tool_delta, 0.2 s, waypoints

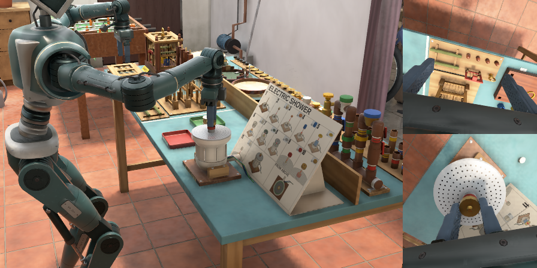R 32 603 1468, 0 100 0, 23 0 97, 31. L -335 538 2042, 0 100 0, -39 0 92, 110. Base. Camera 791, 0 41 91, 100 0 0

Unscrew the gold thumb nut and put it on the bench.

R501501500499501442469 L500500500 B500500500
